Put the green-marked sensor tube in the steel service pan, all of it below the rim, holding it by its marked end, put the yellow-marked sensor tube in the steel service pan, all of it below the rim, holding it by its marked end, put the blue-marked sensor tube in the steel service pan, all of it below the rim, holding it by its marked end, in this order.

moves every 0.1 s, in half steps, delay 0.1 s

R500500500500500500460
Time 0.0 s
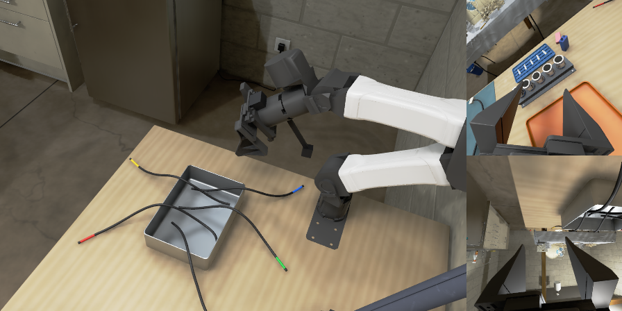C547 R510659412423561518490517402075 L450660267430553548571559538075

R505502481505486495460
R513508452516462488460
R521512421523440481481
R527514402528424480500
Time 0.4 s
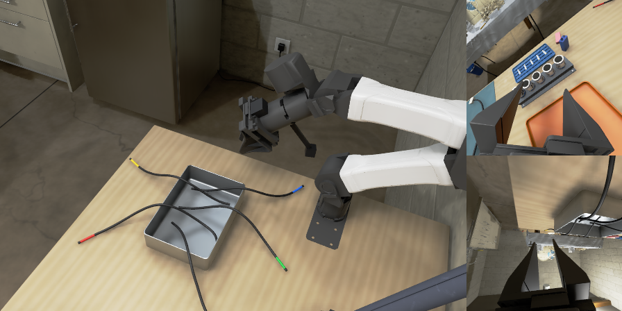C547 R512660403425566506513525404030 L450660267430553548571559538075

R534514391529416485500
R541512391525414490500
R544514387520412493500
R546518386517410492500
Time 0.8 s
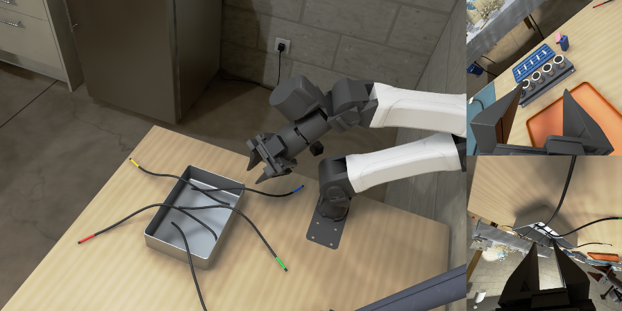C547 R518662381435572476565536433030 L450660267430553548571559538075

R546522392515410489500
R547524405518410486500
R543526422522412485500
R537524437525412484500
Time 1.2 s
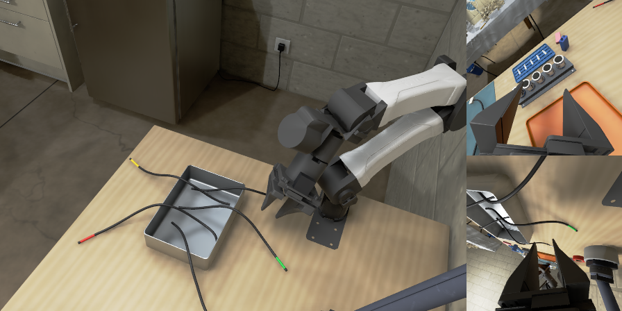C547 R527666361464580453593534487030 L450660267430553548571559538075

R530524450525412482500
R526526457526412480500
R521526468521422483500
R516524477517436484500
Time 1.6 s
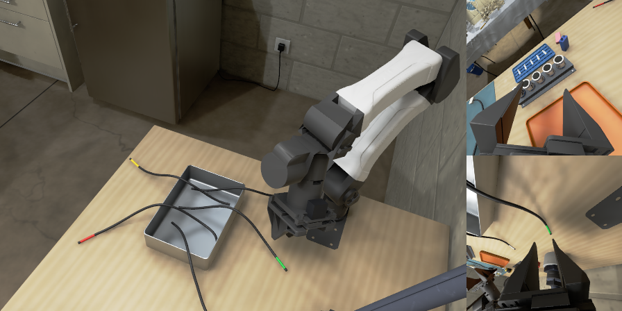C547 R531671353498589455589522540030 L450660267430553548571559538075

R512518485511456488500
R506506493505480495500
hold
hold
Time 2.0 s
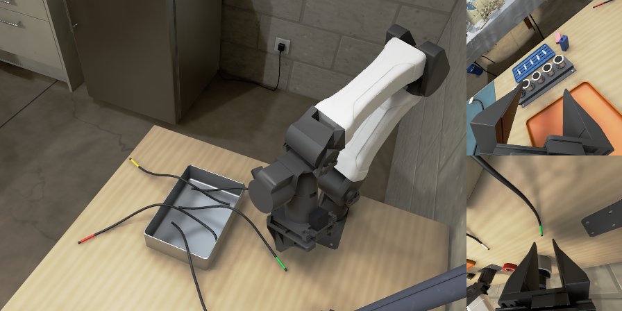C547 R533673351514591462577514562030 L450660267430553548571559538075

R499502496
R497516487498498499500
R495532478494496498500
R499546481
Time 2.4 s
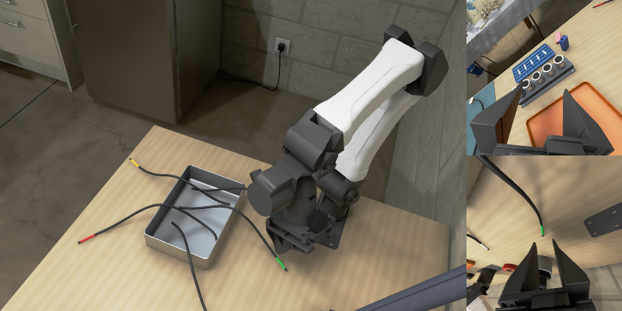C547 R532676348515591461576515563030 L450660267430553548571560538075

R499548489
R500538494498500499500
R501526498
R502514499
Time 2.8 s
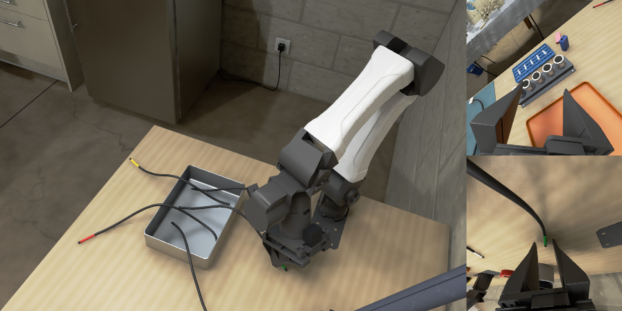C547 R532683347515590459576516562030 L450660267430553548571559538075

hold
R502508501
hold
R502508499501498498470
R502512499
R500514500500500500500
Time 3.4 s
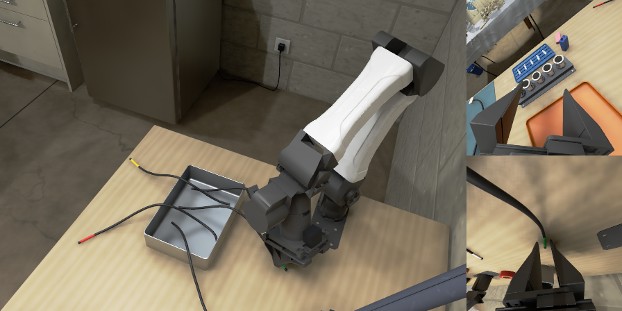C547 R534684348517591461576512563003 L450660267430553548571559538075

hold
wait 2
R488482491496504507500
R484454492496512509500
R477422494496524509500
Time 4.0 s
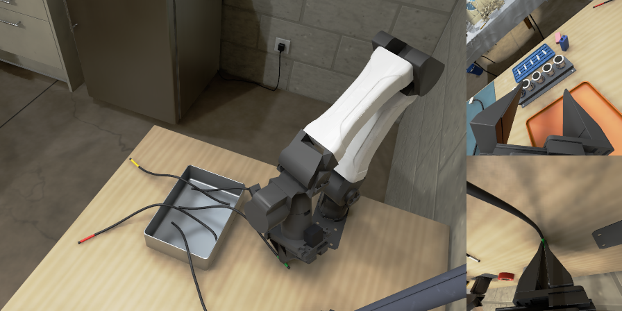C547 R533682348515591461578513561003 L450660267430553548571559538075

R474408497493536511500
R470408503493548511500
R468420510492558508500
R464438513490566506500
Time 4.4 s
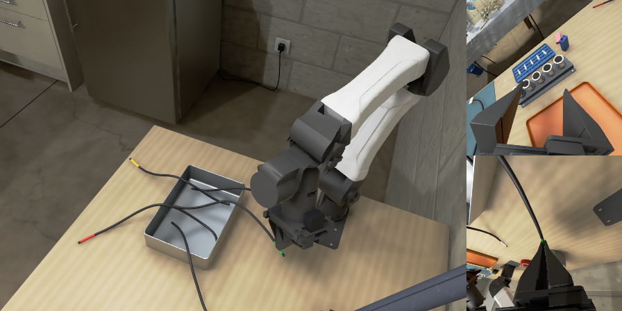C547 R528666348498590456590521538003 L450660267430553548571559538075

R459452514486570505500
R456468509483570504500
R453480506479568503500
R449492505475568500500
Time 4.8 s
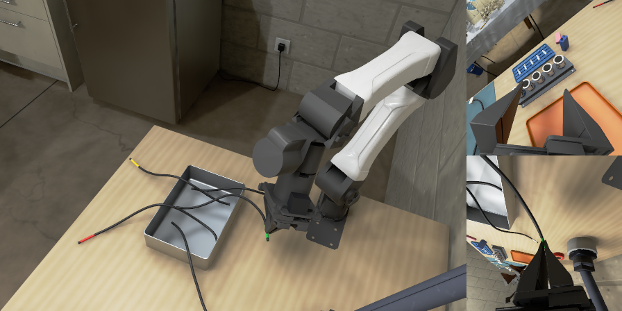C547 R520658351474585454597524491003 L450660267430553548571559538075

R449504507474570495500
R450514508475568492500
R452522508475566485500
R452528510472564480500
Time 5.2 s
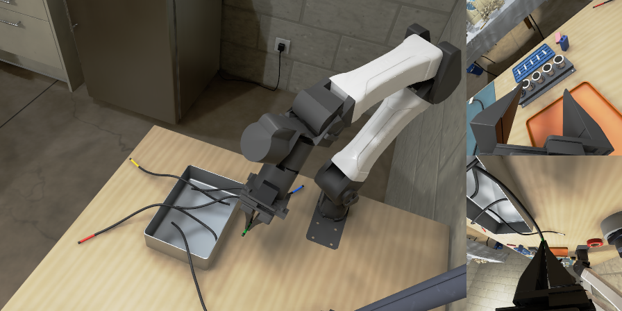C547 R512658352458579456585517450003 L450660267430553548571560538075

R452532510471562478500
R452536508469560477500
R452542508467560477500
R450550508466562479500
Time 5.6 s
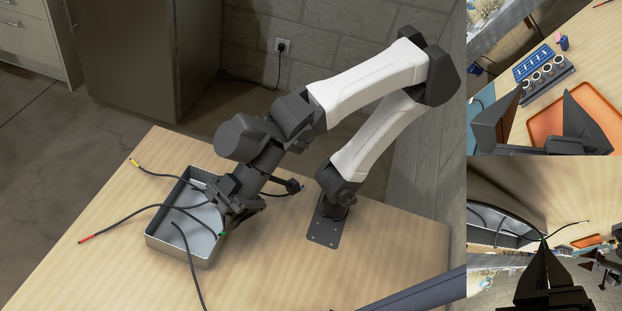C547 R502664353451577460558494419003 L450660267430553548571559538075

R449556507470562482500
R451558504477552486500
R456556503484540492500
R470550503491526494500
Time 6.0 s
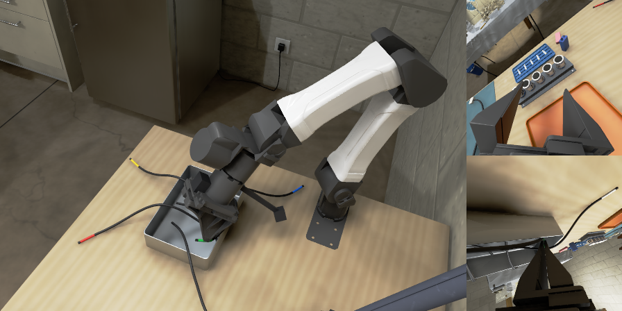C547 R492673354445575465520471406003 L450660267430553548571559538075

R485536502497514495500
R493518502
hold
hold
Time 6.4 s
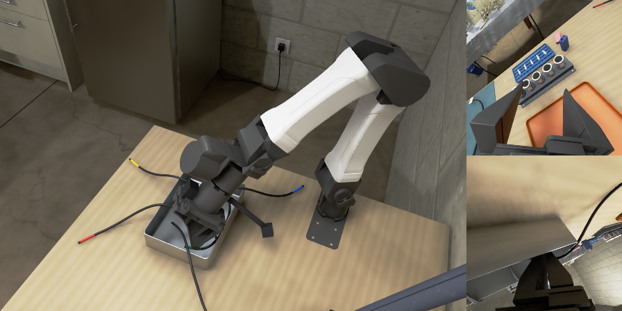C547 R488680354443575468509467406003 L450660267430553548571559538075

R499504502500502500527
hold
hold
hold
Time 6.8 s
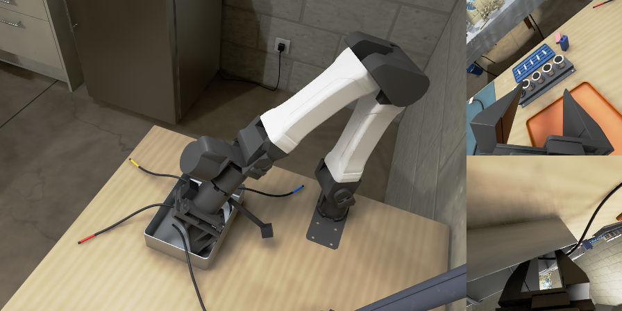C547 R487680354442575468509467406030 L450660267430553548571559538075

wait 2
R509488506
R517468513
R527442524500504500500
R524426533502508501500
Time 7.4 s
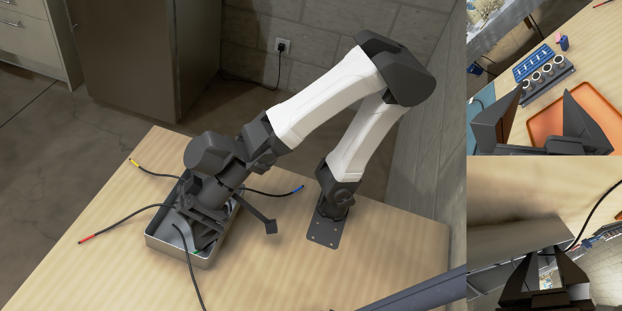C547 R490676356443576469508467406030 L450660267430553548571559538075

R502432550503520503500
R473450565505532505500
R446472581504542507500
R432482588504544509500
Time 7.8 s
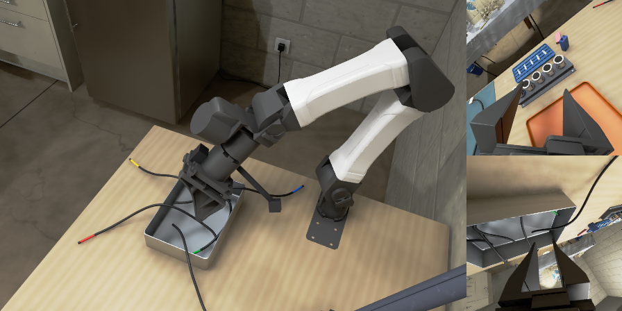C547 R487665369436575483490470405030 L450660267430553548571560538075

R424490594502542507500
R422492593501540504500
R425496592498538499500
R425500592497538495500
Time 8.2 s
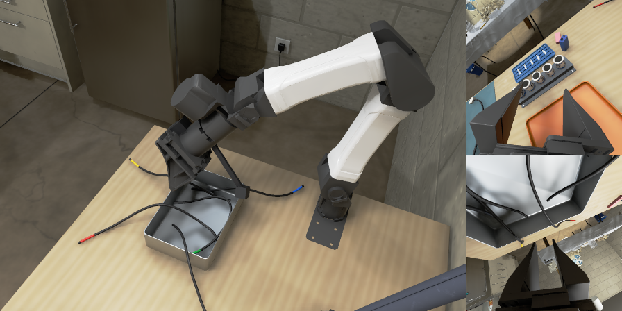C547 R474664384432573500469470410030 L450660267430553548571559538075

R424508594497540487500
R426518593497542481500
R431532590499546473500
R439542585500548467500
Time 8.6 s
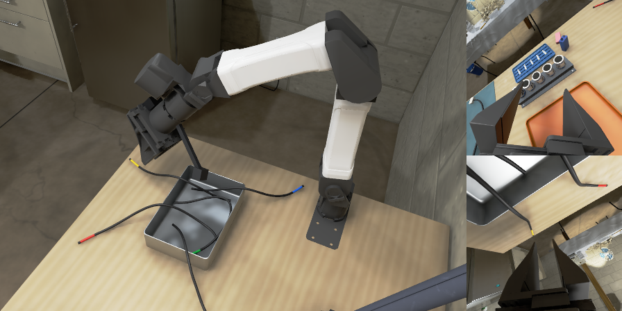C547 R459665402440579515444472422030 L450660267430553548571560538075

R450544572502542469500
R465538555501534473500
R483526533501520482500
hold
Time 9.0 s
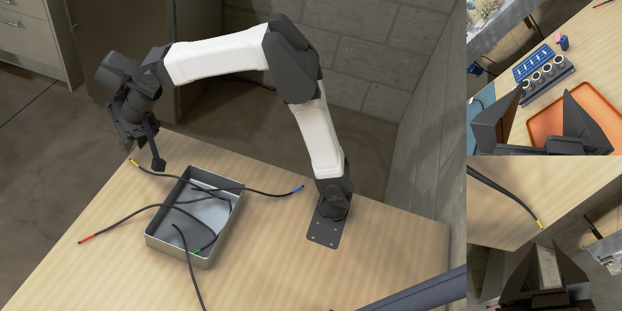C547 R449673415462588529421486440030 L450660267430553548571559538075

R503506505
R501504502501502498500
hold
R501506504
R500522500499500498500
R499542496499498498500
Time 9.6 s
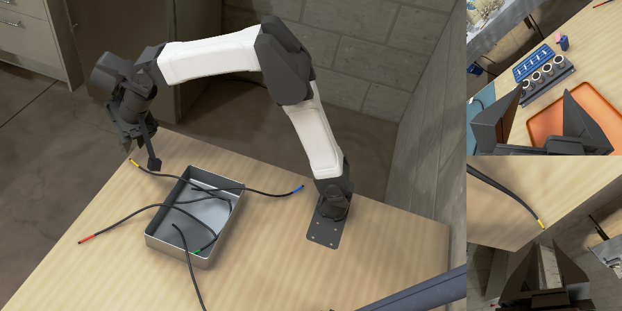C547 R449673415464588530421487441030 L450660267430553548571560538075

R501554498
R502554499
R501542498
R501530498
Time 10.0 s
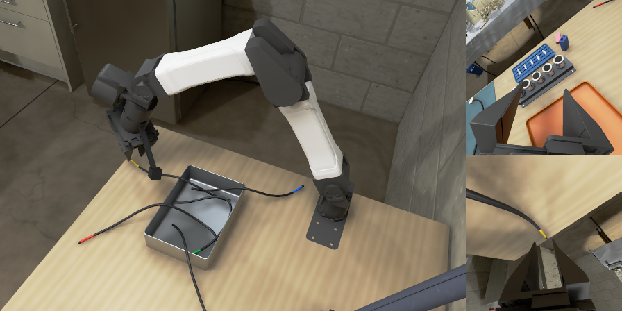C547 R449682414464589529421487440030 L450660267430553548571559538075

R500518500
hold
R502508494499498498500
hold
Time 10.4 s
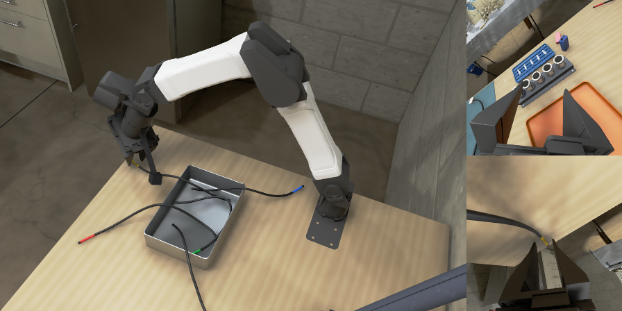C547 R449684415464589529421487440030 L450660267430553548571559538075

hold
R501510496501498498470
R501514498
hold
hold
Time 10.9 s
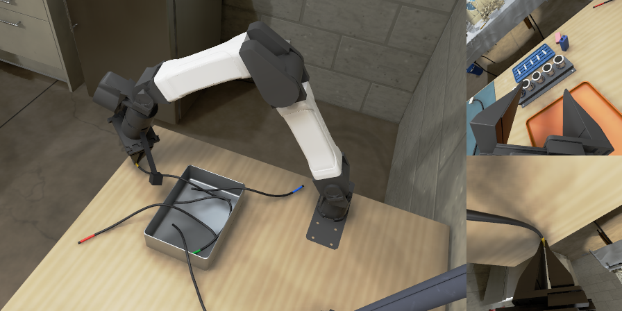C547 R449685415464589529421488440003 L450660267430553548571559538075

hold
R506482493495504505500
R513454489493510511500
R525424482489516520500
R534408482484524529500
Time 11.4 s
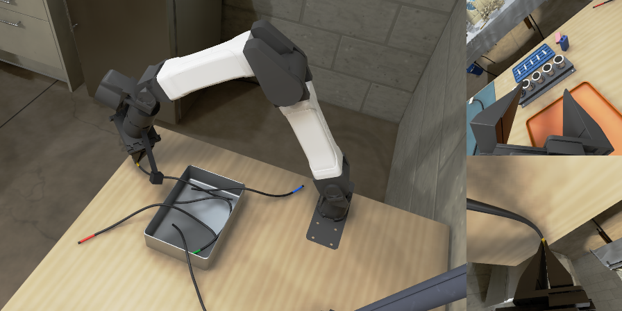C547 R451680414462588528419483444003 L450660267430553548571559538075

R547410479481530532500
R560422474479536532500
R578444469478540527500
R586466464482540522500
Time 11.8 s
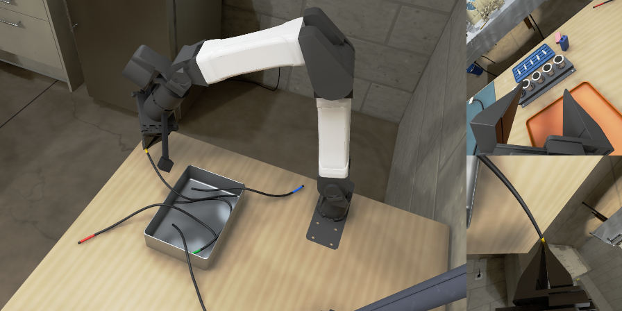C547 R461663409450582527415460465003 L450660267430553548571560538075

R588496463488546513500
R581522457497548505500
R567550455505546497500
R553570462510540494500
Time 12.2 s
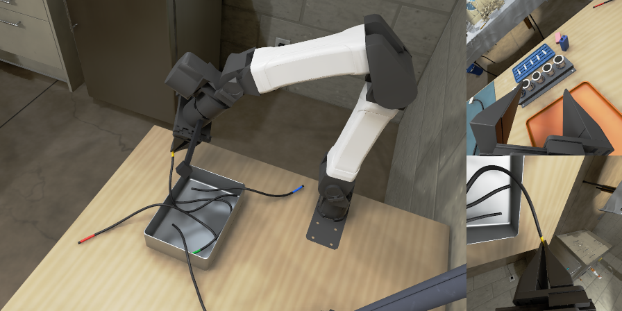C547 R477663401453580537413452495003 L450660267430553548571560538075

R534576472510530494500
R520570480507518496500
R507552487505510497500
R504536491
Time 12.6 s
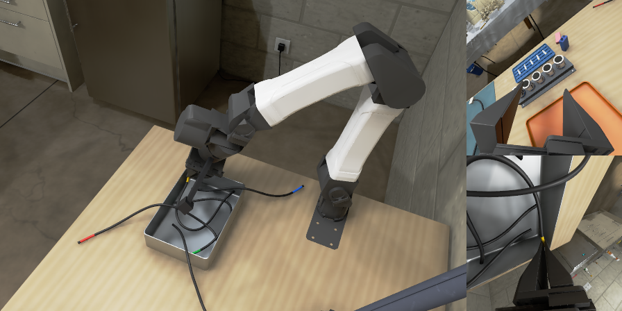C547 R483677395464579549411455509003 L450660267430553548571559538075

R502520494502502499500
hold
hold
hold
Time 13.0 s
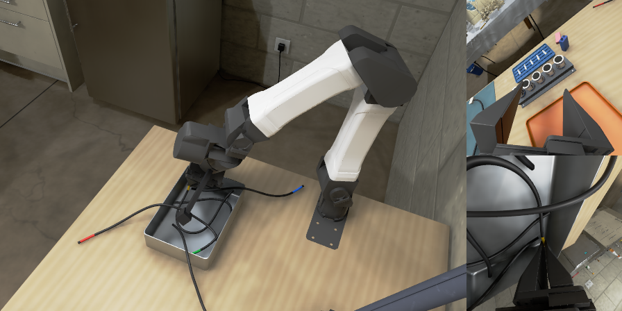C547 R483680395465579551411455509003 L450660267430553548571559538075

R502504501500500500521
hold
R501504496
hold
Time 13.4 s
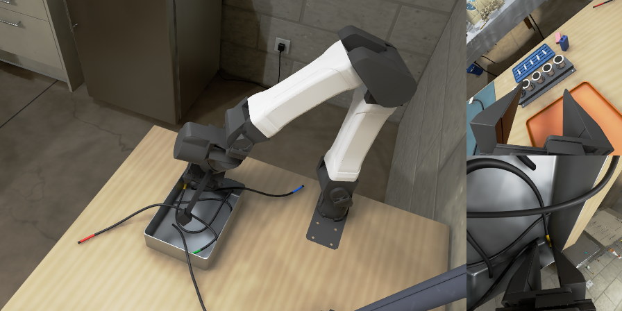C547 R483680395465579551411455509024 L450660267430553548571559538075

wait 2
R507486489
R514468477
R526442463499500502500
R536426458497500505500
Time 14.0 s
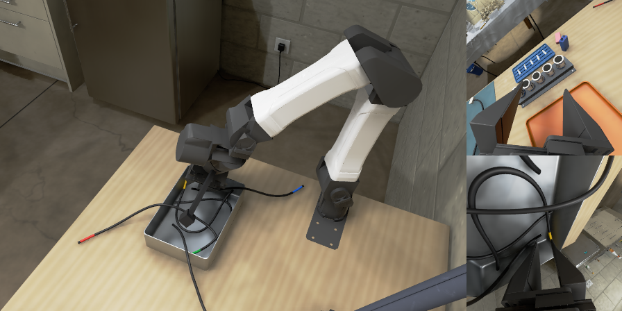C547 R487675391466579550411456509024 L450660267430553548571559538075

R556432473486502515500
R577450499477506523500
R596468521473506526500
R605484531472506520500
